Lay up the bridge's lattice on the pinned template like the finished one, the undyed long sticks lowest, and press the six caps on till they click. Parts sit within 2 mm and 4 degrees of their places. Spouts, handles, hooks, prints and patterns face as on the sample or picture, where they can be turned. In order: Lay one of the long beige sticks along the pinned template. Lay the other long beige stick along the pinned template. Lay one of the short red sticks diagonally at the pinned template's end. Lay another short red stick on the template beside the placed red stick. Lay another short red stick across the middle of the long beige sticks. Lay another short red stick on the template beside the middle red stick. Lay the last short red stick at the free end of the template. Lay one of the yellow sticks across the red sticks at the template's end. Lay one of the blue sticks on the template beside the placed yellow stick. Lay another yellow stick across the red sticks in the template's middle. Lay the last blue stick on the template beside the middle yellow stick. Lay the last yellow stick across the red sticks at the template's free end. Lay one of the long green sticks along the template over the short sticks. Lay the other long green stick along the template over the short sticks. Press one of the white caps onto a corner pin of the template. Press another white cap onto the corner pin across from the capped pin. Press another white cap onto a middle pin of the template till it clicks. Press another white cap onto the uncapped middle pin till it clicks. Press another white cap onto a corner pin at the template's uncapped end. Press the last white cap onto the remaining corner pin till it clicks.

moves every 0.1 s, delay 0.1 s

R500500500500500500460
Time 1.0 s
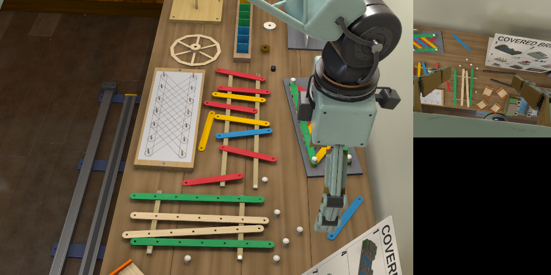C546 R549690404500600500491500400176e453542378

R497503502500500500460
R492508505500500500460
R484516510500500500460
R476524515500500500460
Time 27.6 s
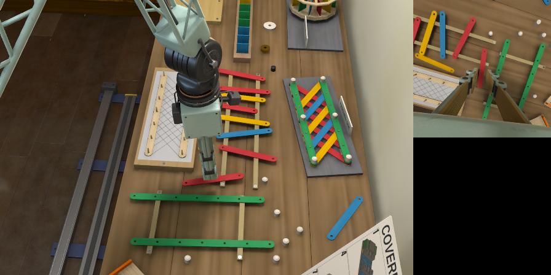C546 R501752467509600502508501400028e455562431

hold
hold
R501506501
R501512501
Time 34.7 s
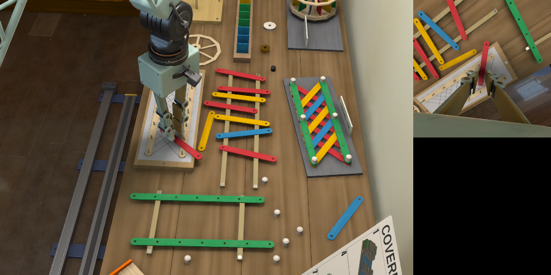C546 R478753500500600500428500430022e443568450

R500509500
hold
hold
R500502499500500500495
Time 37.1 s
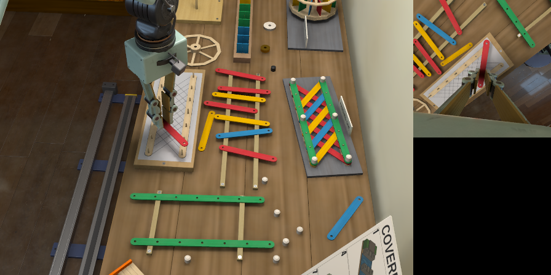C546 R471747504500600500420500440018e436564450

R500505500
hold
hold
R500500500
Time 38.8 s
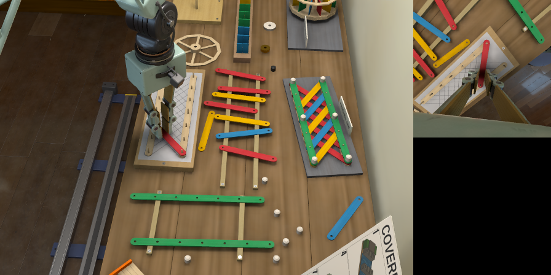C546 R471756505500600500419500441018e439569455

hold
hold
R500500500500500500504
hold
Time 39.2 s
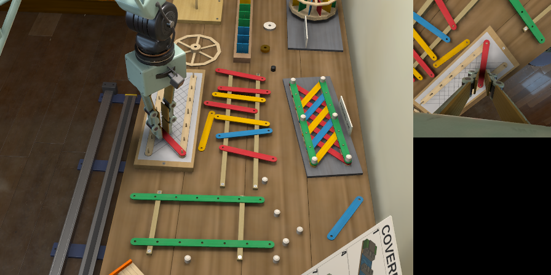C546 R471756505500600500419500441018e439569455

hold
hold
hold
hold
R500495500
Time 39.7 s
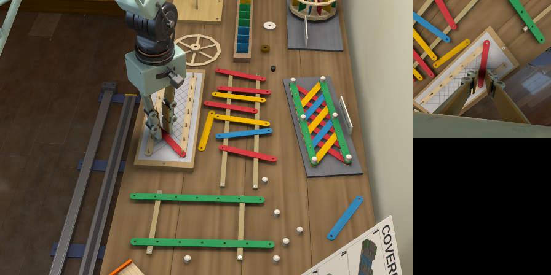C546 R471756505500600500419500441022e439569455

R501488500
R505477498500498500500
R514471496500494500500
R530475491500489500500
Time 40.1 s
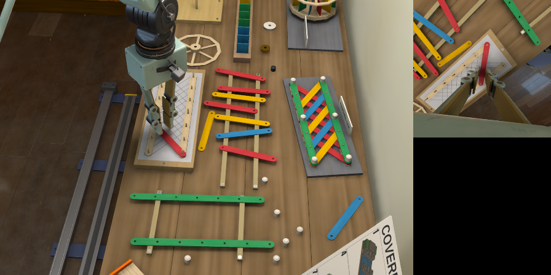C546 R472749505500600500420501440022e437566452

R545485487500484501500
R554496486499482501500
R555499485499482500500
R555501485500482499500
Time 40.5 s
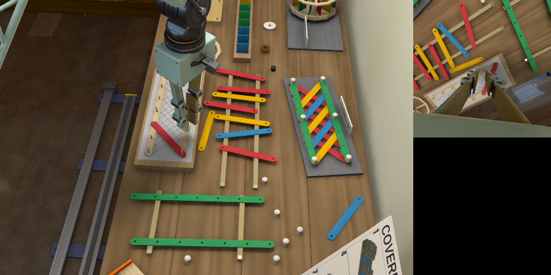C546 R490743499499600500436500423022e445564444

R555501484500482499500
R555502485500482498500
R551505486500483498500
R542513488500486498500
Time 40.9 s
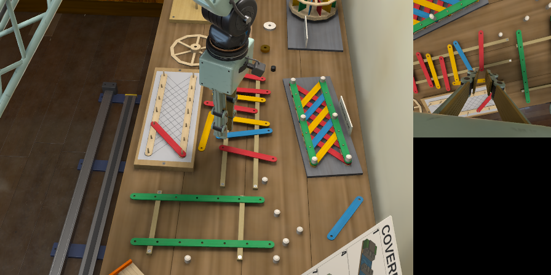C546 R513744493498600500458500409022e458569439

R530519491500490498500
R515520496
R505515499
hold
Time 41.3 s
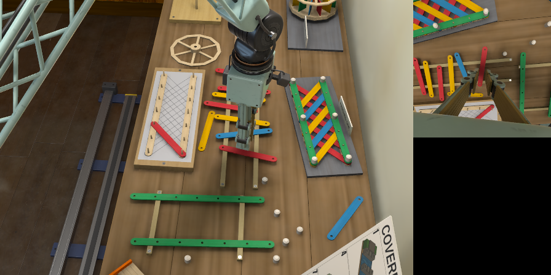C546 R523751489499600501469500405022e467575438

R499503501
hold
hold
R500506500500500500505
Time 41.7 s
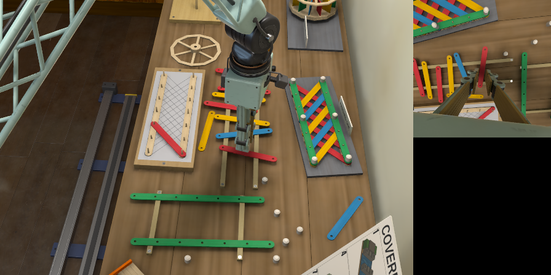C546 R523752490500600500469500405022e467576439

R500511500
R501515500
R500514500
R500512500
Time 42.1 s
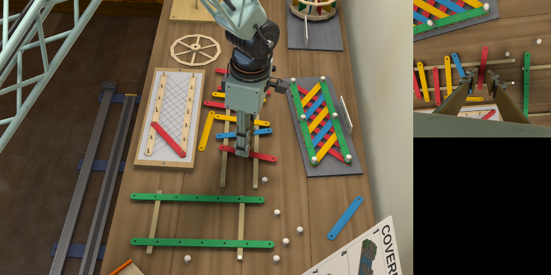C546 R523756490500600500469500405027e469579440

R500510500
hold
hold
hold
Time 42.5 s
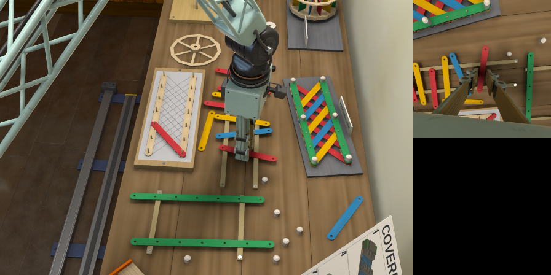C546 R523760490500600500469500405027e470581442

hold
R500500500500500500489
hold
hold
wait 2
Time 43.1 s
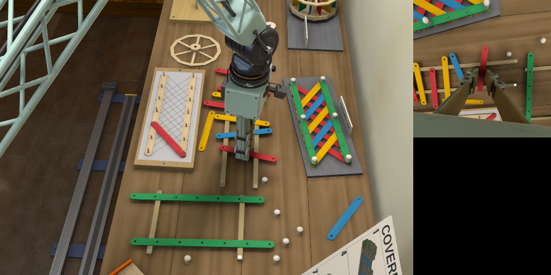C546 R523759490500600500469500405018e470581442

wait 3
R500494500
R500487501
R497474502500504500500
R492467504499508500500
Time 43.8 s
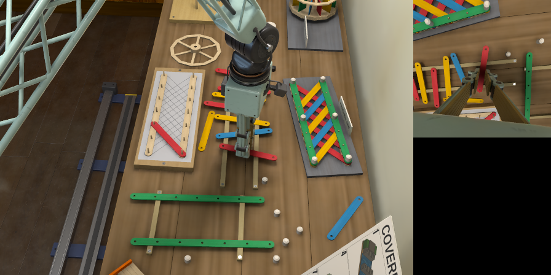C546 R523757490500600501469501405018e469579441

R477467510499513500500
R461476518500516500500
R451488524500517500500
R448496525499517501500
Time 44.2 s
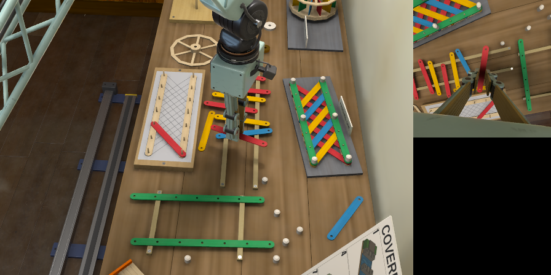C546 R515745494501600501454501411018e460570439

R448500525499517501500
R448501524500517501500
R448501524501517501500
R451504523501517502500
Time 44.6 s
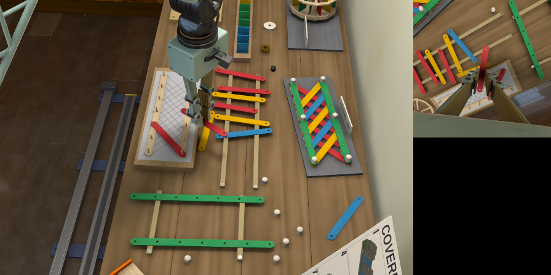C546 R493743505502600500433501426018e446567447

R458509520500514502500
R468514515500509502500
R482516509501504502500
R493514503
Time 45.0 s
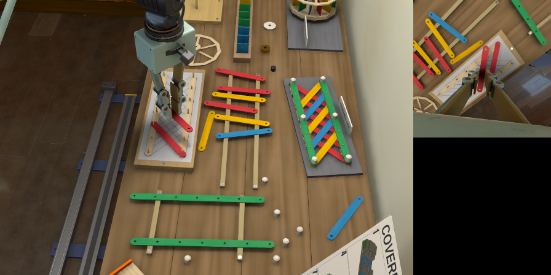C546 R476747513502600499420501440018e437568454

R500509500
hold
hold
hold
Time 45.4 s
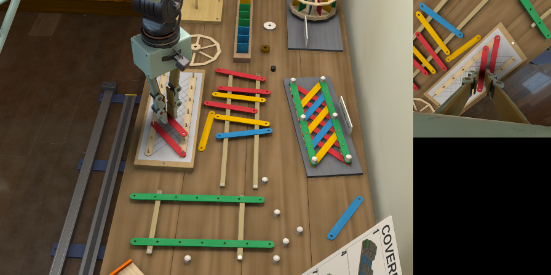C546 R474751514500600500419500441018e438570456

R500501500
R500502500
R500504501
R500505501
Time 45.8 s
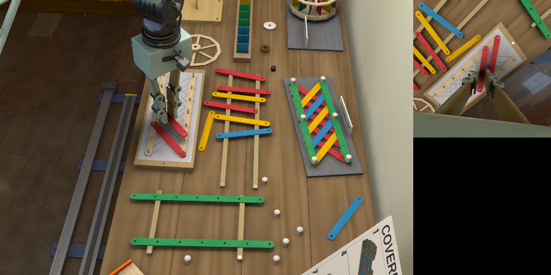C546 R474751514500600500419500441018e438570456

R500506500
R500507500
R500508500
R500508500
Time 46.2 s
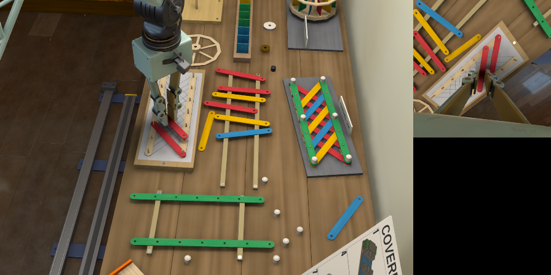C546 R474753514500600500419500441018e439571457

R500506499
R500504500
R500502500
hold
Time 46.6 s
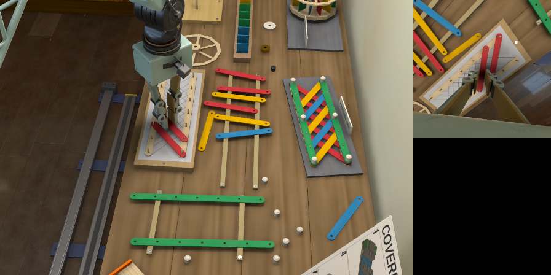C546 R474756514500600500419500441018e440573458

R500500500
hold
R500500500500501500504
hold
hold
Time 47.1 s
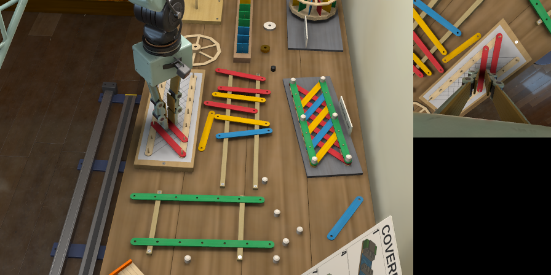C546 R474756514500600500419500442018e440573459

hold
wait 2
R500495500
R501488501500499500500
R504477502500496500500
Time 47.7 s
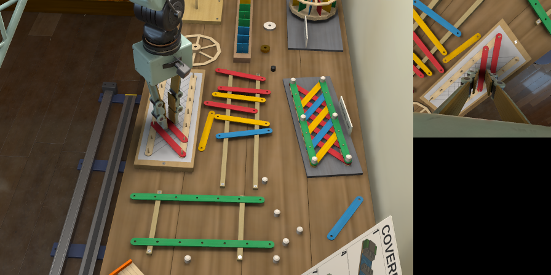C546 R474755514500600500419500442022e440573458

R510472504499493500500
R523475510499488500500
R535484515500483500500
R542494518500481500500
